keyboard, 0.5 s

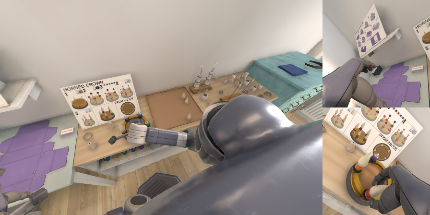R -147 586 275, 0 100 0, -38 0 93, 30, tips 12 23 124, 24 67 125, 6 67 126, -9 42 56, -22 42 51. L -484 433 22, -46 83 33, 67 56 -49, 96, tips 15 12 123, 21 -106 124, 4 -106 125, -13 -107 122, -28 -104 102. Base. Head -37 52. Camera 697, 0 78 62, 100 0 0

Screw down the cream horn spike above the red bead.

R> a1 q30 thumb 2 2 0 index 0 1 0 middle 0 4 0 ring -1 -1 7 little -1 -1 3
